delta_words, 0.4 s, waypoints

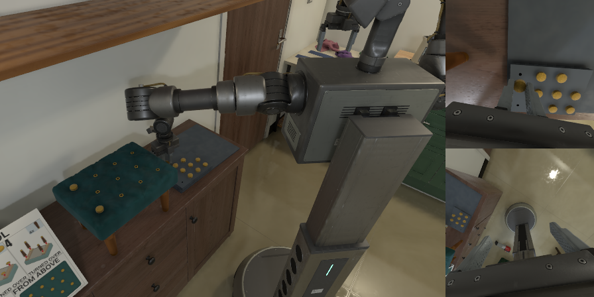R 450 389 1104, 0 100 0, 99 0 13, 110. L -193 882 956, -1 100 0, 75 1 66, 22. Base. Camera 970, 4 64 77, 100 -6 0

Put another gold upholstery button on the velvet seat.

R right 0 L left 5 up 142 near 55 cw 5 close 22 B500500500
